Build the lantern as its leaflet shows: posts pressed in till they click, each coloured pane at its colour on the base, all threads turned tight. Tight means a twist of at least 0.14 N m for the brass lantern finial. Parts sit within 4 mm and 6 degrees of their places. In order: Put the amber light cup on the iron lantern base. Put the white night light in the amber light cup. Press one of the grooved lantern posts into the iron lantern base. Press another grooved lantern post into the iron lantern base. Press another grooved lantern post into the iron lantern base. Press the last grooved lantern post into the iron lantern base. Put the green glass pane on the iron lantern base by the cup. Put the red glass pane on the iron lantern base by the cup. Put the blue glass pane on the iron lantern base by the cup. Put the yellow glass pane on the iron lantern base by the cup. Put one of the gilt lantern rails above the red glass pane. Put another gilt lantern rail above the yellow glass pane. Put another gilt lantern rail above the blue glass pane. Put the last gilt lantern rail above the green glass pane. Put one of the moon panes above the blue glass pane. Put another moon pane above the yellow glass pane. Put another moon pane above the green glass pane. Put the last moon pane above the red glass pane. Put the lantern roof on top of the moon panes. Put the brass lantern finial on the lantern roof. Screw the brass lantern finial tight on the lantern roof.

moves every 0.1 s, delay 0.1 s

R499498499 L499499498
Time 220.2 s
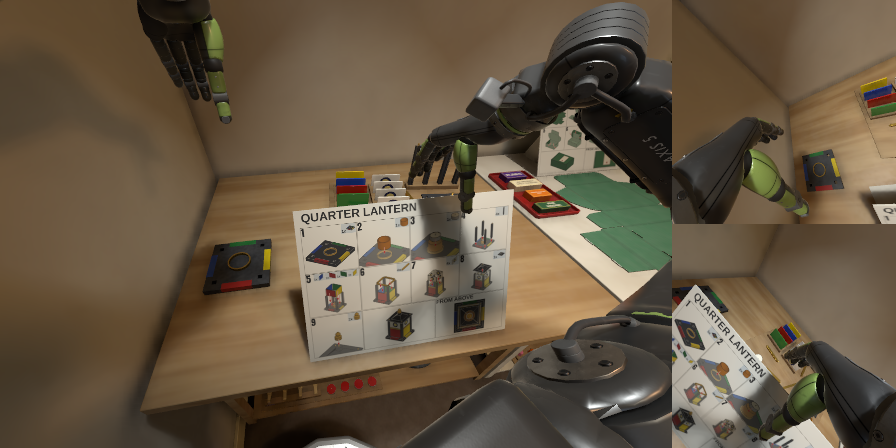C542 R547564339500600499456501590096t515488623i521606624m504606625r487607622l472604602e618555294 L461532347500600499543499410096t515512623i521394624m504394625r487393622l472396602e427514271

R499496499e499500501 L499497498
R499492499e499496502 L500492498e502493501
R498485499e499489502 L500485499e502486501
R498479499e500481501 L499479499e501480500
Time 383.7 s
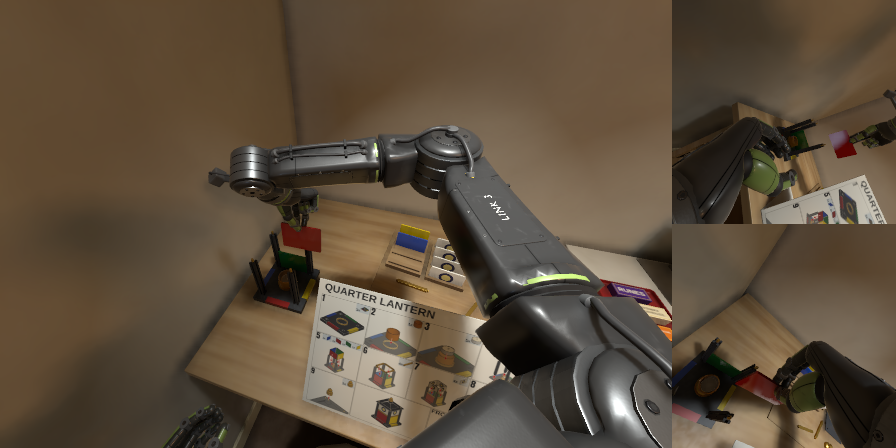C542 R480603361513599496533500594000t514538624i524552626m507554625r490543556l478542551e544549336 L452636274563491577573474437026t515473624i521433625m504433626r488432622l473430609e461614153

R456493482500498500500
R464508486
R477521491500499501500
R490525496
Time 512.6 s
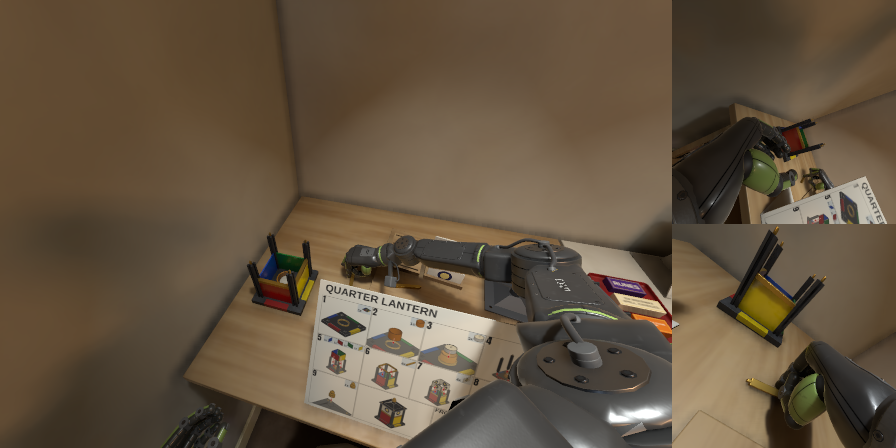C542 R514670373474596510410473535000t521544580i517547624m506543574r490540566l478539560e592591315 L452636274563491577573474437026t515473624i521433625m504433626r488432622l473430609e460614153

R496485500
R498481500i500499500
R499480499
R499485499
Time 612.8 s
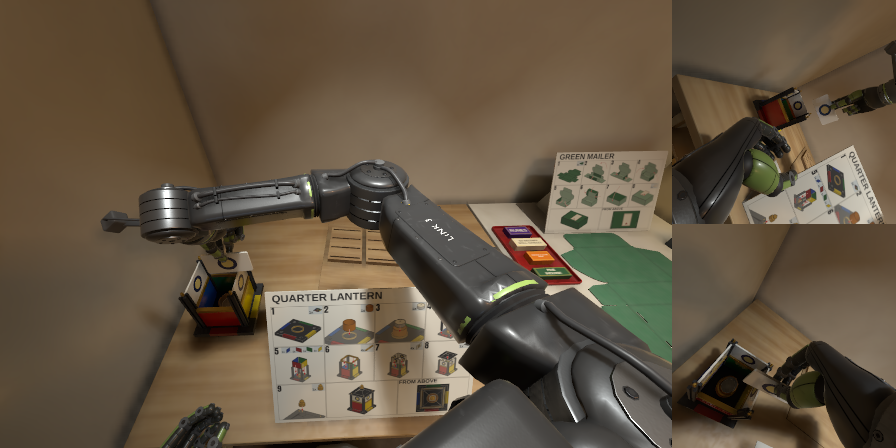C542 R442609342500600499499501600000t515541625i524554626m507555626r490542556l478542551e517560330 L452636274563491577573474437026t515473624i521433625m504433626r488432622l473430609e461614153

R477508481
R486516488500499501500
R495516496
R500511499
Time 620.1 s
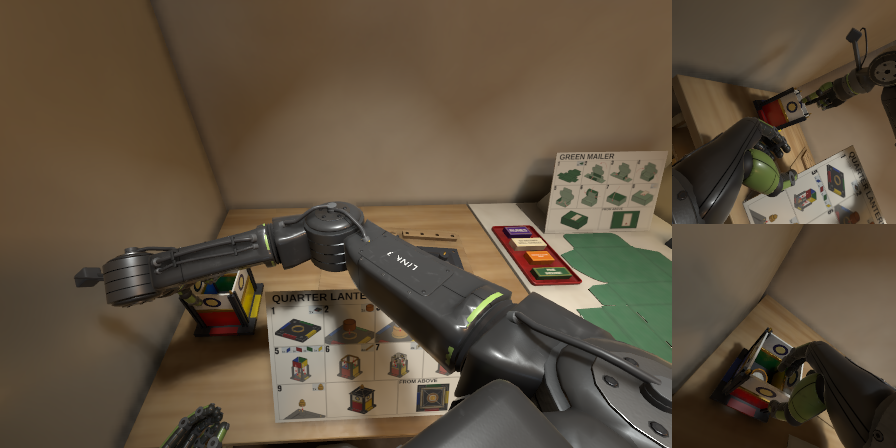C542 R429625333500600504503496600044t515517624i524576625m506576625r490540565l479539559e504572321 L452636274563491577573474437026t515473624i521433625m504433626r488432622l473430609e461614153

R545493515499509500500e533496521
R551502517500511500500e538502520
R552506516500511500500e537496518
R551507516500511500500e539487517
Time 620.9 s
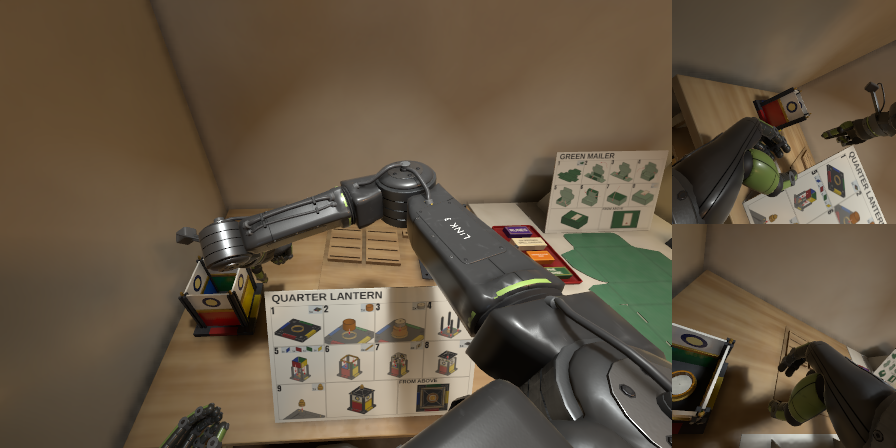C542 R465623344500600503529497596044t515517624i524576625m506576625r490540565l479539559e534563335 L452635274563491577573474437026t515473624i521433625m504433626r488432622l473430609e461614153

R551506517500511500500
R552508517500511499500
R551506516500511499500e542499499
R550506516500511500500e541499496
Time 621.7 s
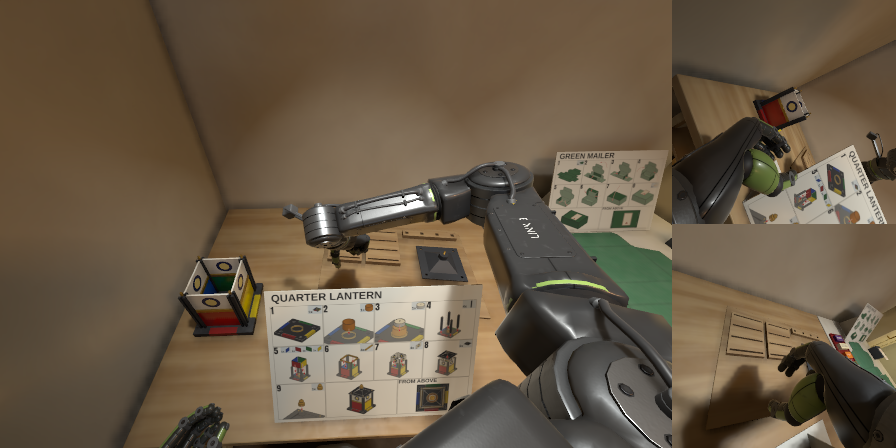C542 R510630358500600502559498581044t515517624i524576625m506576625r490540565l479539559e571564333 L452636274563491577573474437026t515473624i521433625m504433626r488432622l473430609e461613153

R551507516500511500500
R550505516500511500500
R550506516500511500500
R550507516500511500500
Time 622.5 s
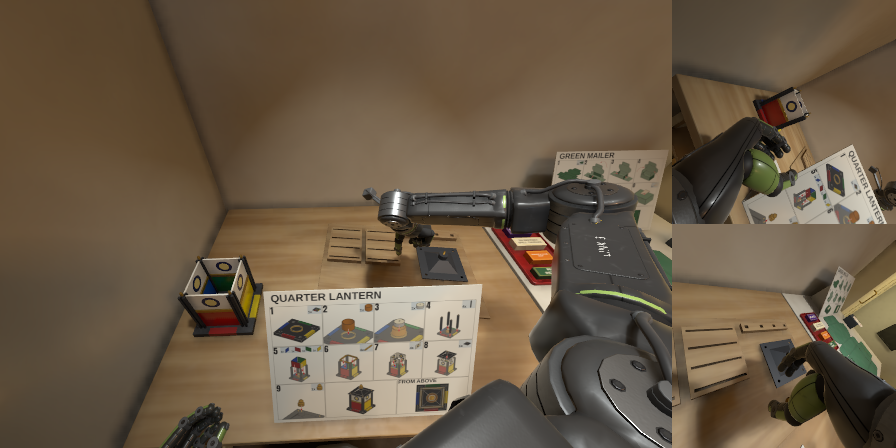C542 R557637373501600500584499555044t515517624i524576625m506576625r490540565l479539559e597564320 L452635274563491577573474437026t515473624i521433625m504433626r488432622l473430609e460614153

R549505516500511500500
R549506516500511500500e509498492
R544507514500510500500e505497496
R535509512500508500500
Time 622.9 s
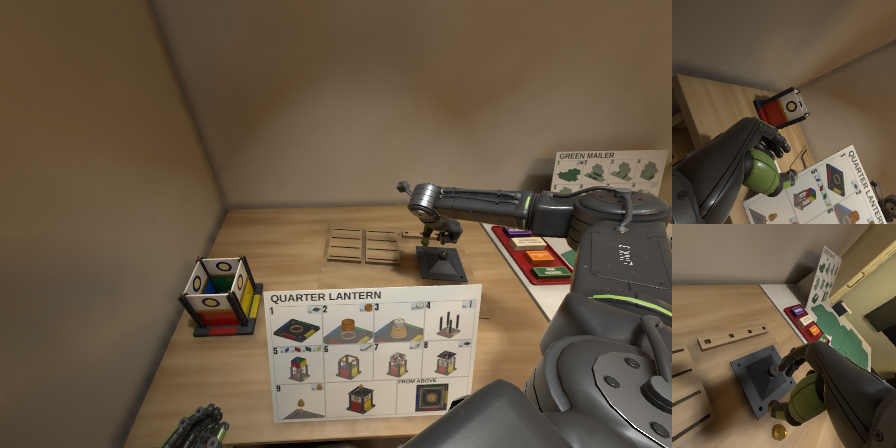C542 R579640380500600500592500540044t515517624i524576625m506576625r490540565l479539559e602565315 L452636274563491577573474437026t515473624i521433625m504433626r488432622l473430609e460614153

R524511508501505500500
R512512504
R504510501500501499500
R500505500500501499500
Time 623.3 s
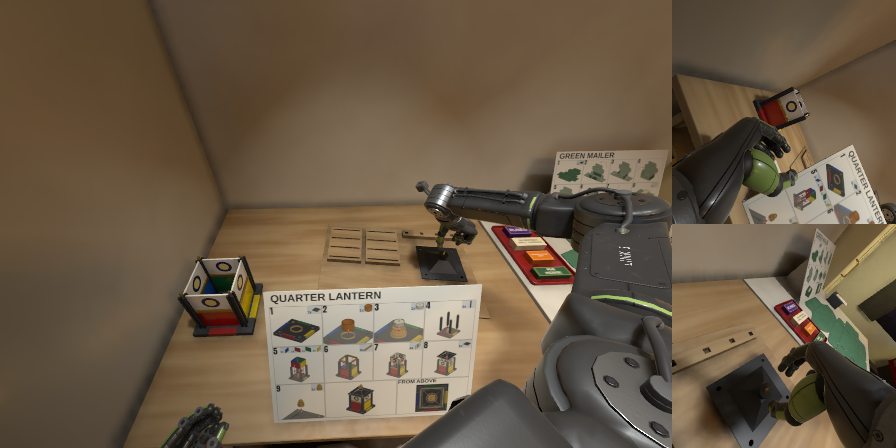C542 R591645384499600500595501532044t515517624i524576625m506576625r490540565l479539559e603565314 L452635274563491577573474437026t515473624i521433625m504433626r488432622l473430609e460614153

hold
hold
hold
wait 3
R497498499
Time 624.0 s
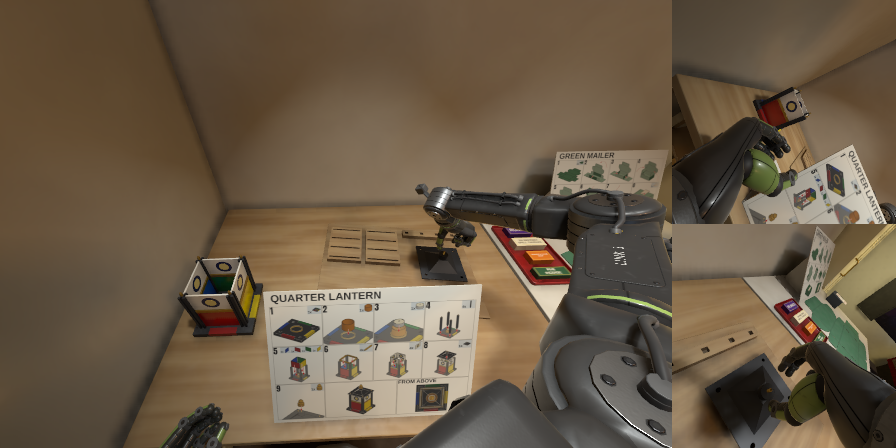C542 R591646384500600500595500532044t515517624i524576625m506576625r490540565l479539559e602566315 L452635274563491577573474437026t515473624i521433625m504433626r488432622l473430609e460614153

R496498499
hold
hold
hold
R499506500
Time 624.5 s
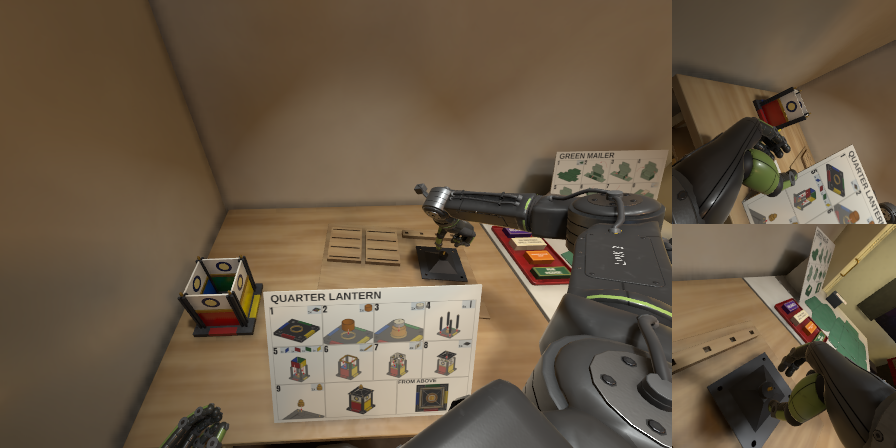C542 R590646384500600500595500532044t515517624i524576625m506576625r490540565l479539559e602566315 L452635274563491577573474437026t515473624i521433625m504433626r488432622l473430609e460614153

R498514500
R498519499
R498520499
R498518500
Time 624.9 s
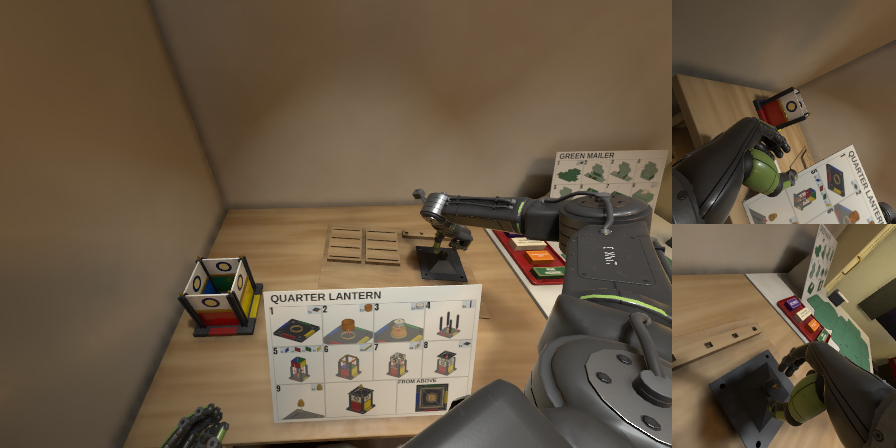C542 R590651384500600500595500532044t515517624i524576625m506576625r490540565l479539559e600568317 L452635274563491577573474437026t515473624i521433625m504433626r488432622l473430609e460614153

R499513500
R500507499
R500501499
hold
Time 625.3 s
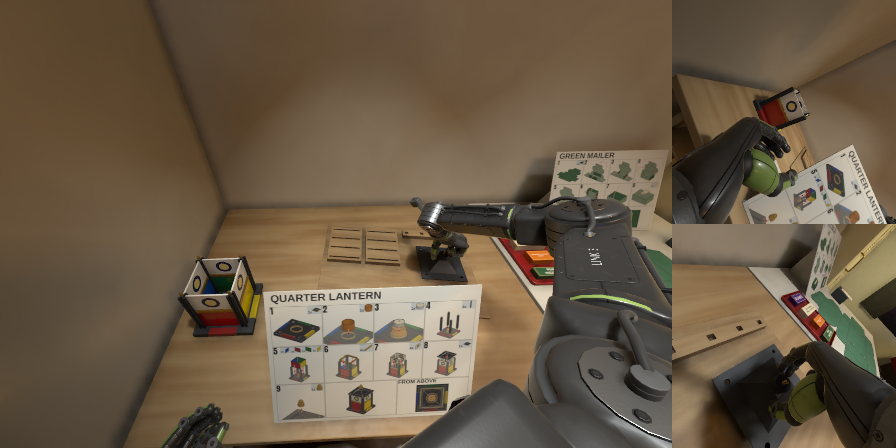C542 R590658384500600500595500532044t515517624i524576625m506576625r490540565l479539559e598570318 L452635274563491577573474437026t515473624i521433625m504433626r488432622l473430609e460614153

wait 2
Rt500505500i500495500m500495500
hold
Rt500505500i500495500m500495500
Rt500504500i500495500m500495500
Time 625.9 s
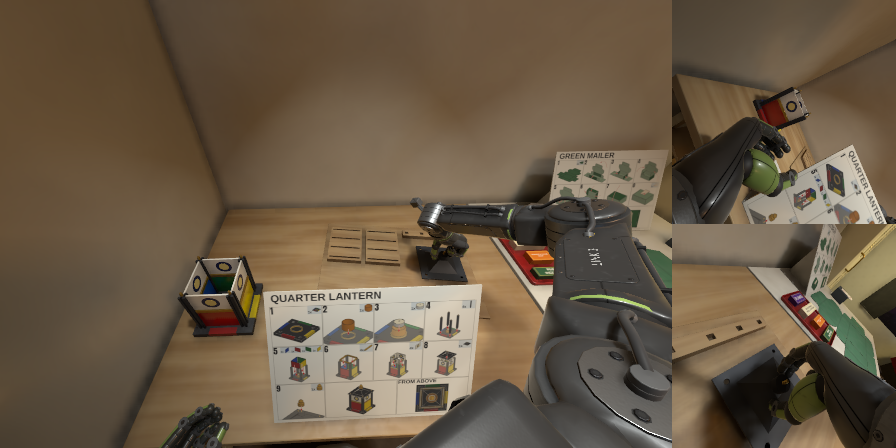C542 R590658384500600500595500532040t515519624i524574625m506574625r490540565l479539559e598570318 L452635274563491577573474437026t515473624i521433625m504433626r488432622l473430609e460614153

Rt500504500i500495500m500495500
Rt500504500i500495500m500495500
Rt500504500i500499500m500500499
Rt500504500i500501500m500501500
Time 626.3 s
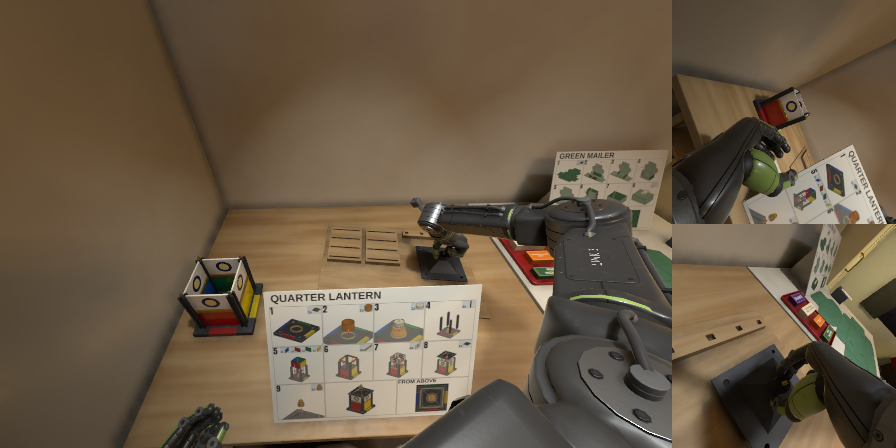C542 R590658384500600500595500532028t515525624i524567626m506568626r490540565l479539559e598570318 L452635274563491577573474437026t515473624i521433625m504433626r488432622l473430609e460614153

Rt500505500m500502500
Rt500505500
Rt500502500
Rt501507498i499495499m500495499l500500499
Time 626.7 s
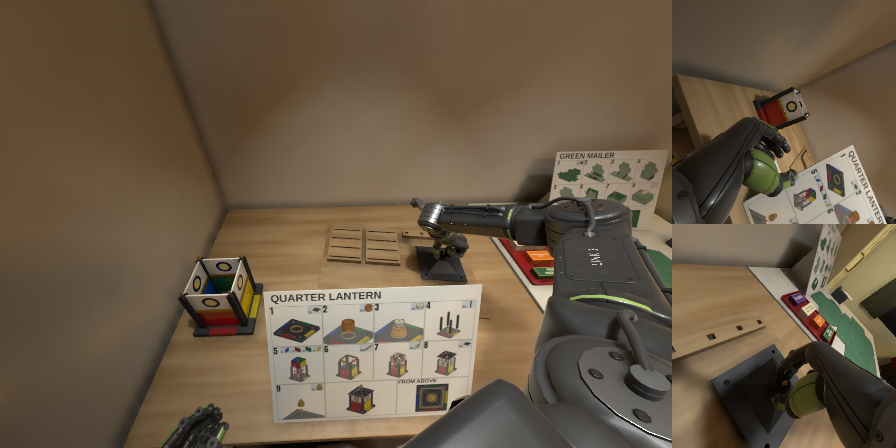C542 R590658384500600500595500532023t515530624i523567625m506568625r490540565l479539559e598570318 L452635274563491577573474437026t515473624i521433625m504433626r488432622l473430609e460614153

Rt502515495i499491498m500491497r500501498l500500497
Rt502522492i499488497m500489496r500500497
R500494500
R500486500t502522492i498489497m499490496r500500497l501501498
R494477498500498500500i498489497m499489496r500500497l501501498
R485471496500496500500l501501498
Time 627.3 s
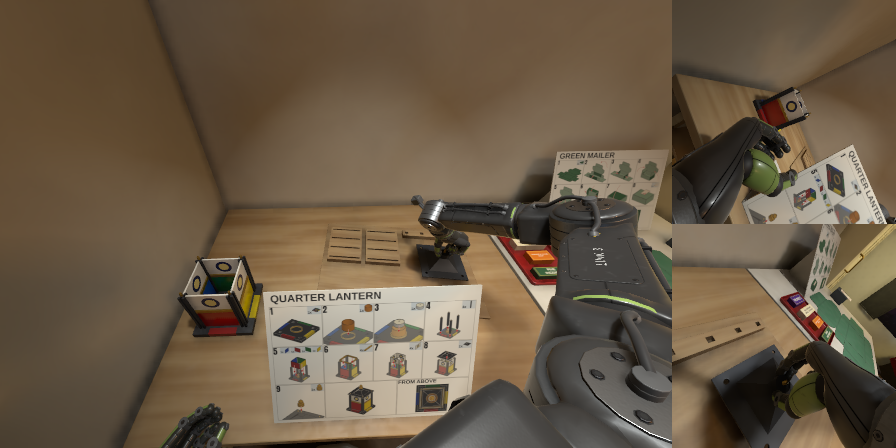C542 R590655383500600500595500532020t515531624i524566625m506567625r490540562l479540556e599570317 L452635274563492577573474437026t515473624i521433625m504433626r488432622l473430609e460614153

R472473493500492500500r500500497l500500498
R460479490500488500500
R452483488500486500500r500501497l500500498e495494505
R450485488500485500500e491494508
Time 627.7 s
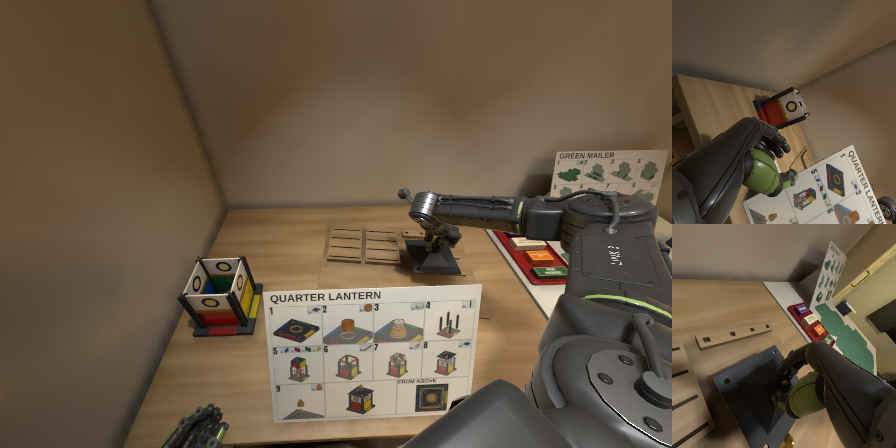C542 R576645380500600500589500545020t515532624i524566625m506567625r490540559l479540553e601567316 L452635274563491577573474437026t515473624i521433625m504433626r488432622l473430609e460614153

R449485487500485500500
R450485487500485500500r499501499l500501499
R449485487500485500500
R450485487500485500500
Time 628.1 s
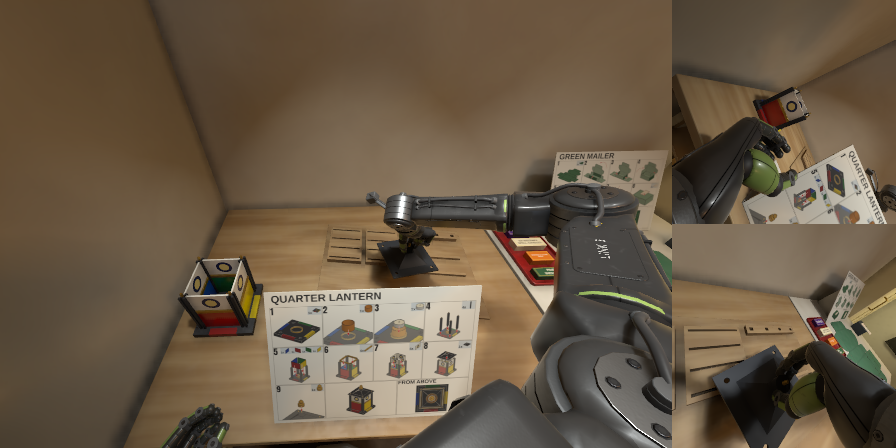C542 R554640375500600500577500564020t515532624i524566625m506567625r490541557l479541552e597565319 L452636274563491577573474437026t515473624i521433625m504433626r488432622l473430609e460614153

R450484487500485500500t501520493r500501499l500501499e481495513
R450485487500486500500
R451485488500486500500
R450485487500485500500
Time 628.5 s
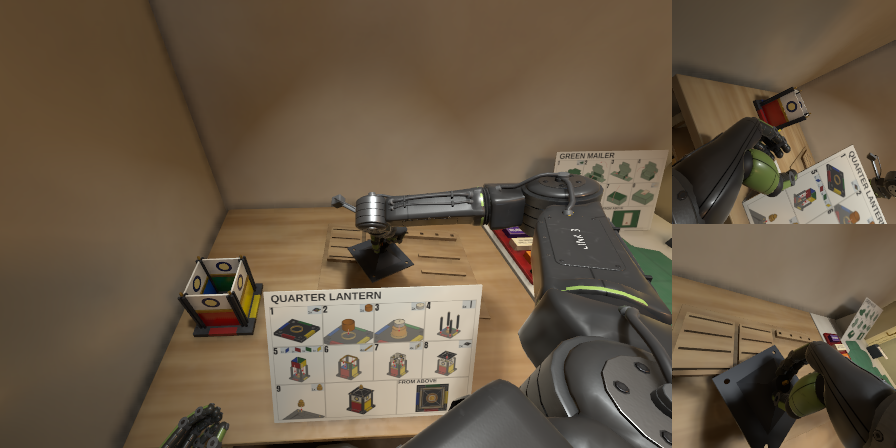C542 R532634370500600500560500580020t515531624i524566625m506567625r490542556l478542551e588564325 L452635274563491577573474437026t515473624i521433625m504433626r488432622l473430609e460614153

R450485487500485501500
R451485487500485501500e470493512
R451484487500485500500
R450484487500485500500
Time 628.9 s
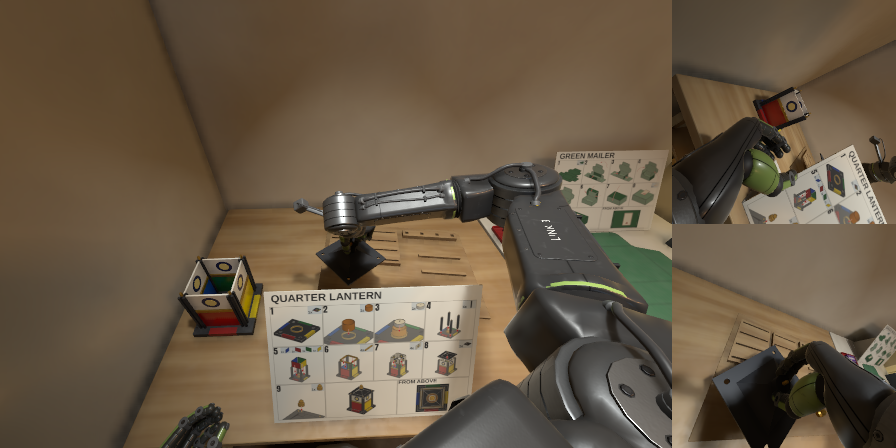C542 R511628365500600500541500591020t515531624i524566625m506567625r490542556l478542551e576563331 L452635274563491577573474437026t515473624i521433625m504433626r488432622l473430609e460614153

R450484487500485500500
R451485487500486500500
R451485487500486501500e465494505
R451485486500485501500e465491504
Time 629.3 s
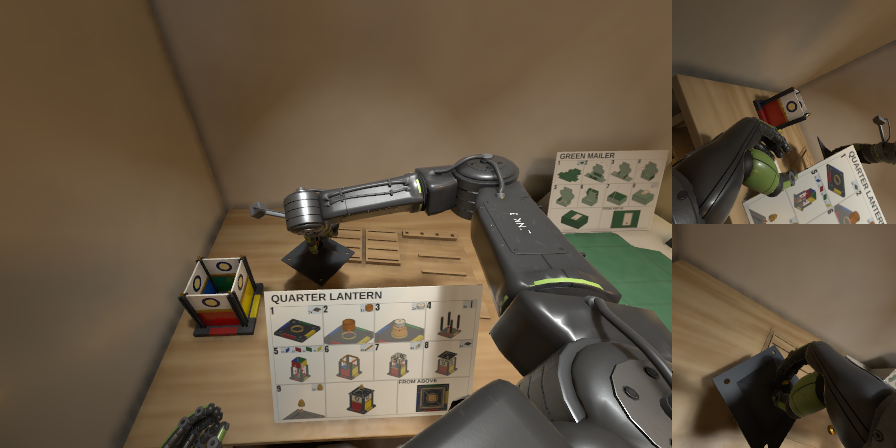C542 R489622360500600500519500598020t515531624i524566625m506567625r490542556l478542551e562561335 L452635274563491577573474437026t515473624i521433625m504433626r488432622l473430609e460614153

R451484487500485500500e465492502
R451485487500485500500e464494500
R451484487500485501500e465493498
R452484487501485501500e467494497
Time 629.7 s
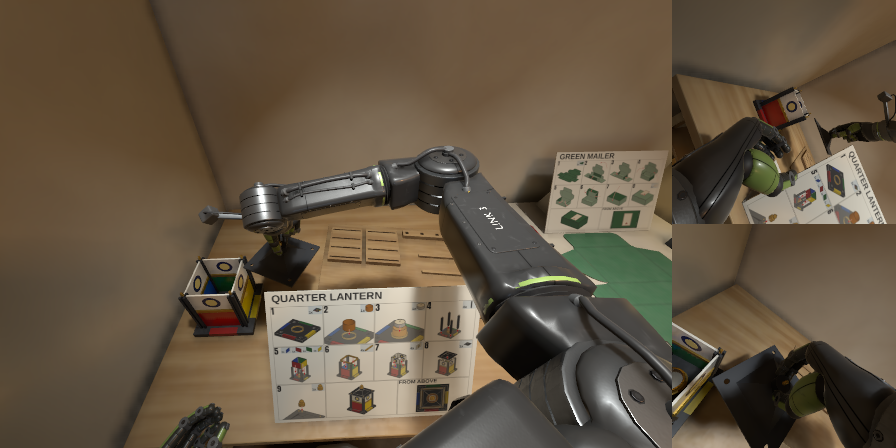C542 R467616355500600499496501600020t515531624i524566625m506567625r490542556l478542551e546558336 L452636274563491577573474437026t515473624i521433625m504433626r488432622l473430609e461614153

R452484487501485501500e465495495 Le500500500
R451484486500485501500e465494493
R452487486500485500500e465496491 Le498502499
R452485487501486501500e466495489
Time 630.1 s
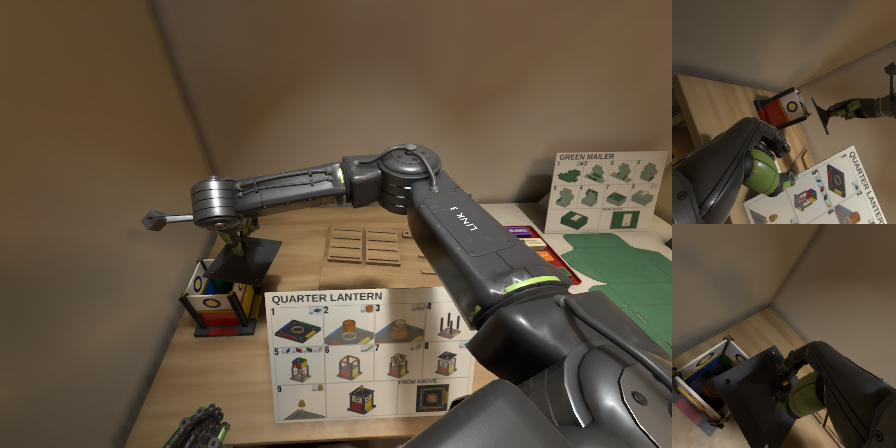C542 R445611350500600499474501596020t515531624i524566625m506567625r490542556l478542551e531557334 L452636274563491577573474437026t515473624i521433625m504433626r488432622l473430609e461614153

R459495488501488500500e471502489
R470506492501490501500e476505491
R482516495500494501500
R494517498
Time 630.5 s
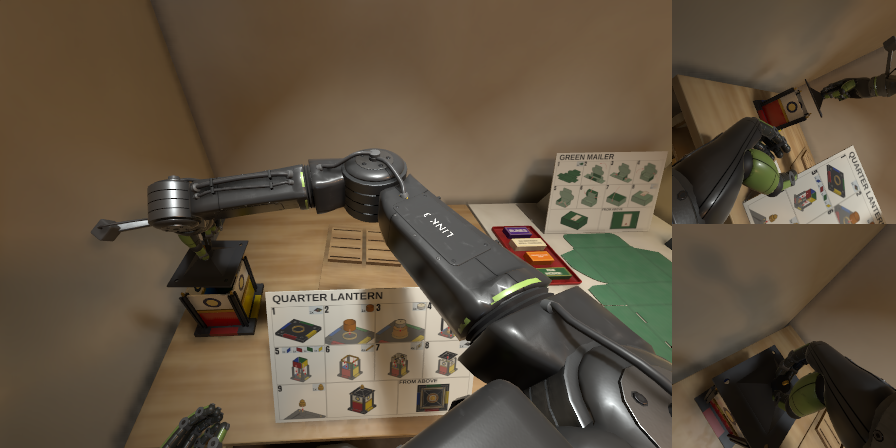C542 R429611346500600500458500591020t515531624i524566625m506567625r490542556l478542551e518556330 L452636274563491577573474437026t515473624i521433625m504433626r488432622l473430609e461614153

R500511499500499501500
hold
hold
hold
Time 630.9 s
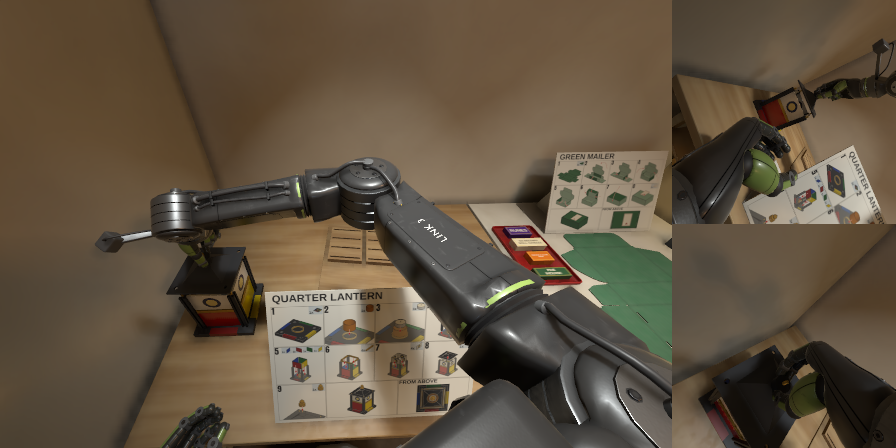C542 R427616346499600500456500590020t515531624i524566625m506567625r490542556l478542551e516559329 L452636274563491577573474437026t515473624i521433625m504433626r488432622l473430609e461614153

hold
hold
hold
hold
R503498499
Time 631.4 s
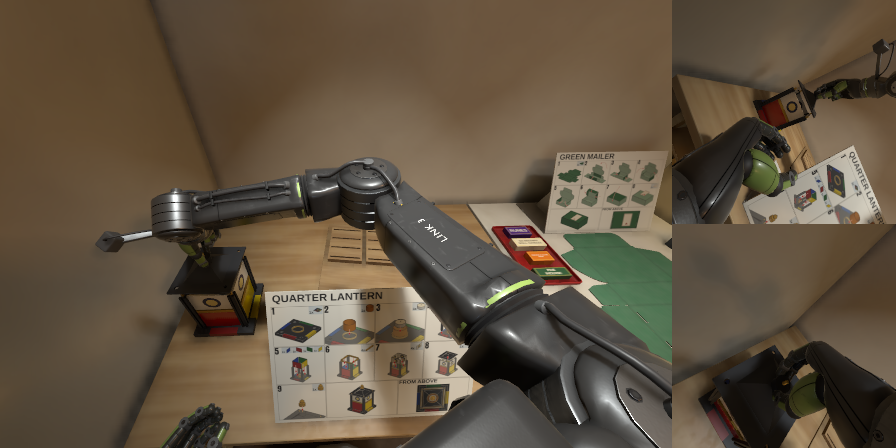C542 R427616346499600500456500590020t515531624i524566625m506567625r490542556l478542551e516559329 L452636274563491577573474437026t515473624i521433625m504433626r488432622l473430609e461614153

R504498499
hold
hold
hold
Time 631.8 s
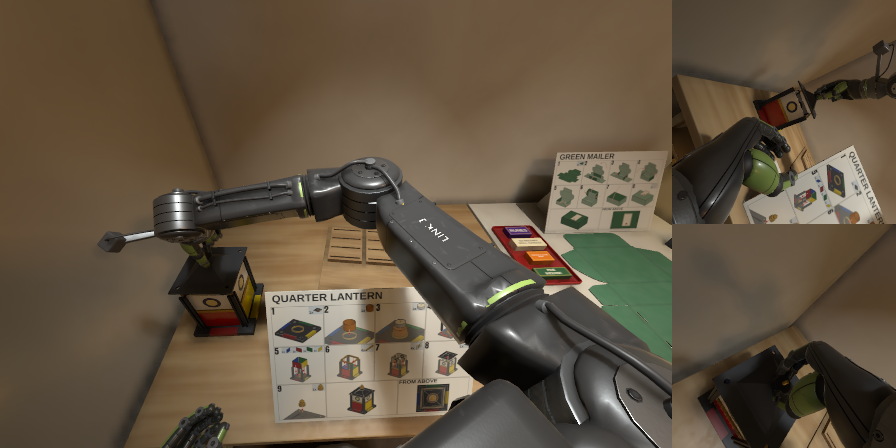C542 R428616346499600500456500590020t515531624i524566625m506567625r490542556l478542551e517559330 L452636274563491577573474437026t515473624i521433625m504433626r488432622l473430609e461614153

R502501499501499500500
R504503498502498500500
R504502498
Rt501520493i498488496r500501500
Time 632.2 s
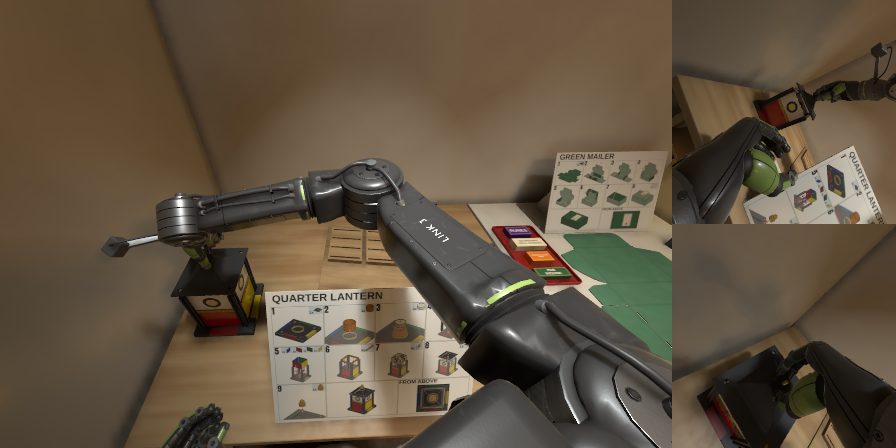C542 R429617346499600501455499589020t515531624i524566625m506567625r490542556l478542551e517560330 L452636274563491577573474437026t515473624i521433625m504433626r488432622l473430609e461614153

hold
hold
hold
R500497500500499501500
R500497500500499502500
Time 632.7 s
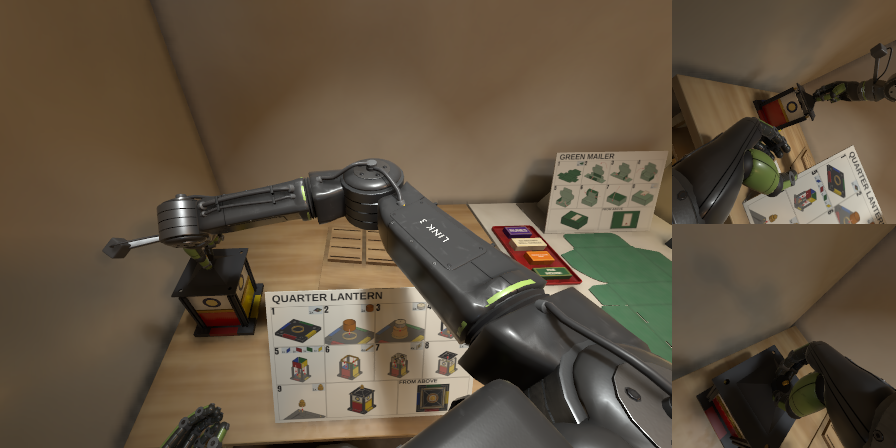C542 R429617346499600501455498589020t515531624i524565625m506567625r490543556l478542551e518560330 L452636274563491577573474437026t515473624i521433625m504433626r488432622l473430609e461614153

hold
hold
hold
hold
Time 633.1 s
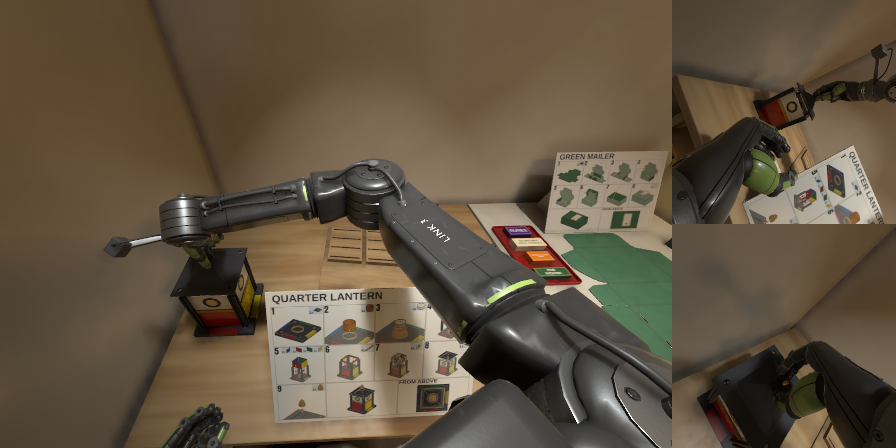C542 R429617346498600501454498589020t515531624i524565625m506567625r490543556l478542551e518560330 L452636274563491577573474437026t515473624i521433625m504433626r488432622l473430609e461614153

hold
R501499499500501499500
R500500499
R500502499
R501503500
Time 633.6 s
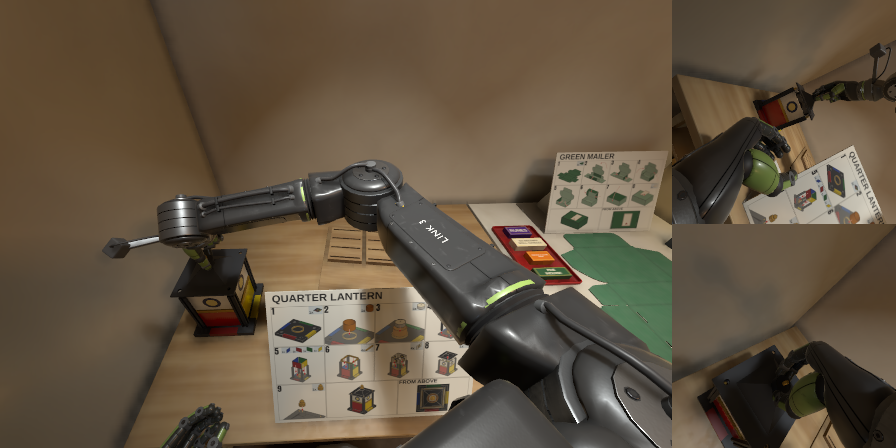C542 R428618346499600501455498589020t515531624i524565625m506567625r490543556l478542551e517560330 L452636274563491577573474437026t515473624i521433625m504433626r488432622l473430609e461614153

R502504499
R502504499
R501504499
R501504500
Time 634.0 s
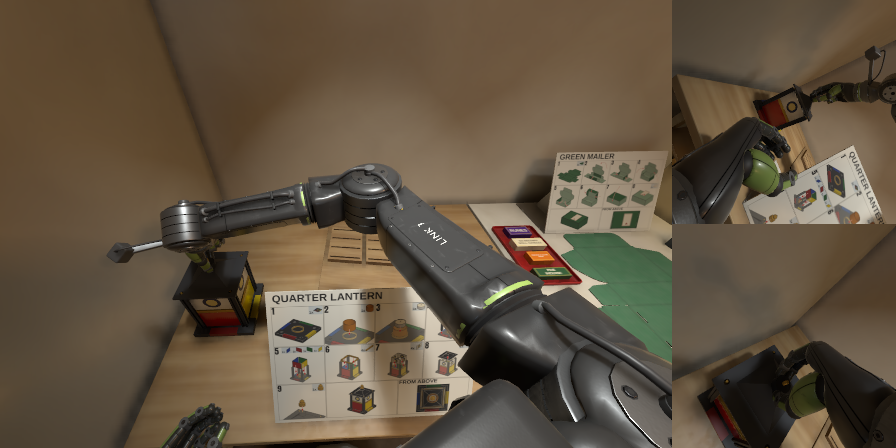C542 R428621346499600501455499589020t515531624i524565625m506567625r490543556l478542551e517562330 L452636274563491577573474437026t515473624i521433625m504433626r488432622l473430609e461614153

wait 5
R501500499t501510497i499494498m500494498
Rt500499500i500499500m500499500
Rt500498500i500502500m500502500
Rt500496500i500504500m500504500
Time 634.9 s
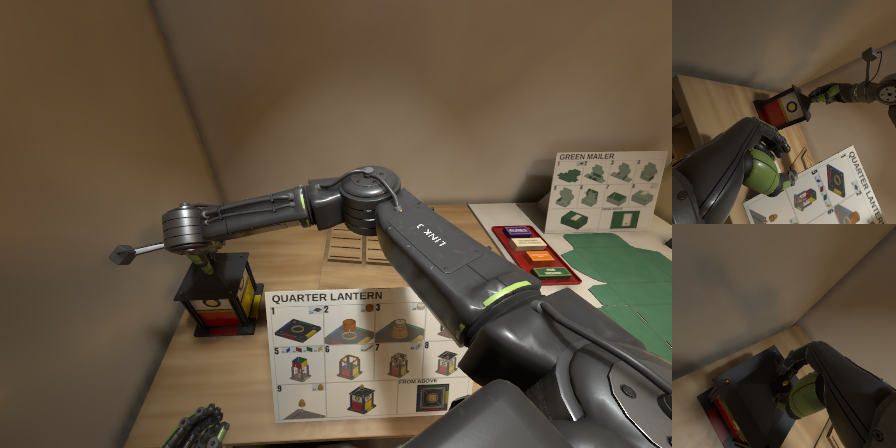C542 R428622346499600501455498589022t514530624i524566625m506568625r490543556l478542551e517563330 L452636274563491577573474437026t515473624i521433625m504433626r488432622l473430609e461614153

Rt500488500i500511500m500511500r500499502l500499501
Rt500488500i500511500m500511500r500497503l501498505
Rt501491500i500506500m501505500r500498506l500498503
Rt501497500m501499500r500499504l501498506
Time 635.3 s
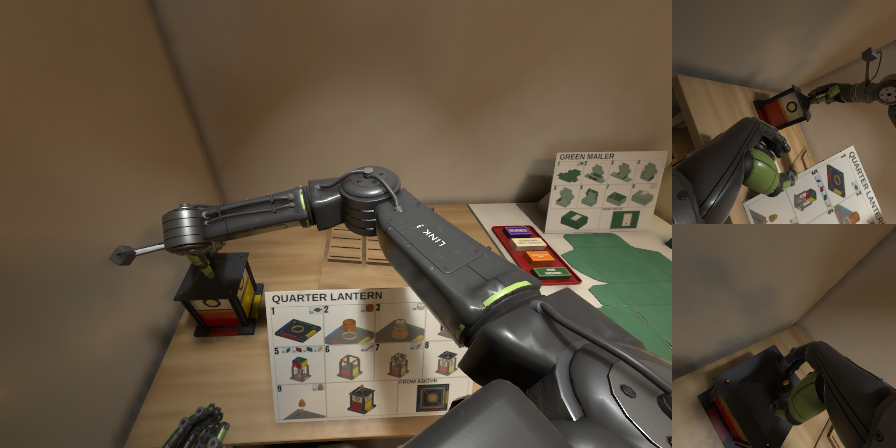C542 R428622346499600501455498589044t514519624i524577625m506578625r490541558l478541554e517563330 L452636274563491577573474437026t515473624i521433625m504433626r488432622l473430609e461614153

R501494500r500500503
R501487500r500500502l501499504
R504478500r500500502
R508471500500499500500r500500502e508481503
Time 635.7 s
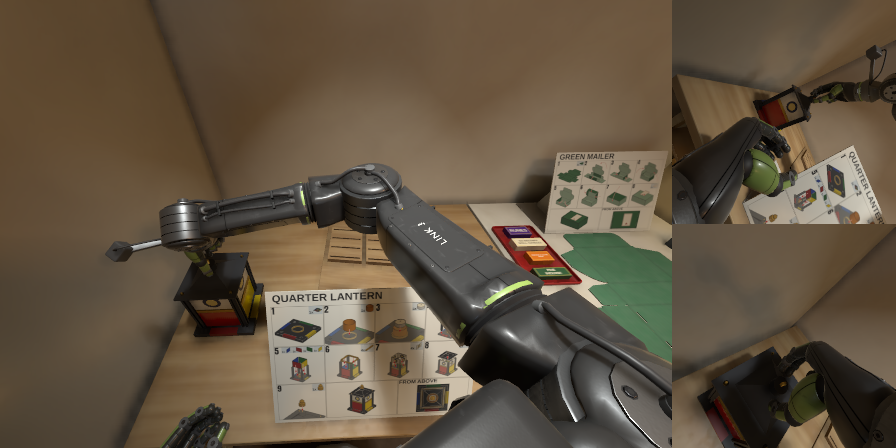C542 R428620346499600501455498589044t515517624i524577625m507576625r490540562l479539558e517562330 L452636274563491577573474437026t515473624i521433625m504433626r488432622l473430609e461614153

R520477501500494500500r500500502l500500501
R536493502500488500500r500500502
R548507504500485500500
R551512504500484500500
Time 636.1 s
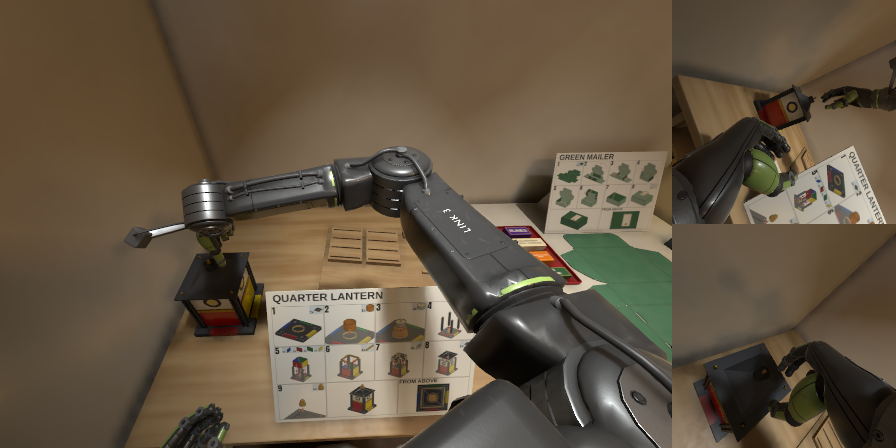C542 R440613347499600501444498583044t515517624i524577625m507576625r490540565l479539560e528557334 L452636274563491577573474437026t515473624i521433625m504433626r488432622l473430609e461614153

R551513503500484499500e558504507
R551513503500484499500e558502502
R549512503500484500500e557503497
R550512503500484500500e555502493
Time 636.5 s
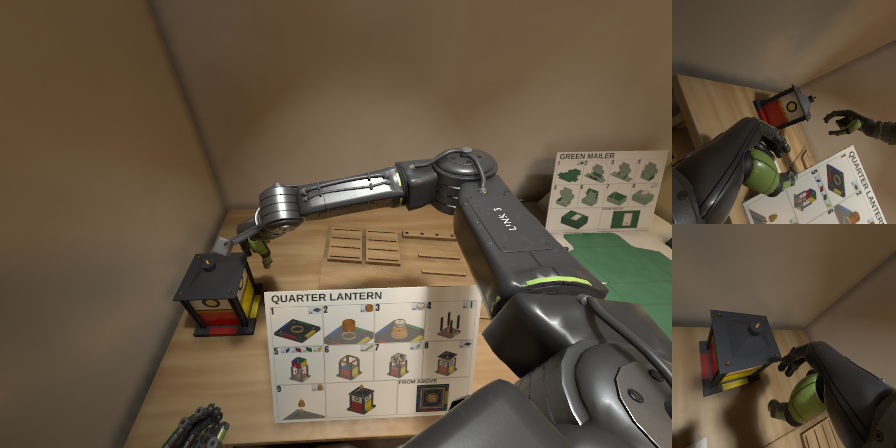C542 R461618348499600502426498567044t515517624i524577625m507576625r490540566l479539560e553559336 L452635274563491577573474437026t515473624i521433625m504433626r488432622l473430609e461614153

R550512503500484499500
R549513503499484499500
R549513503499484499500
R549512503500484500500
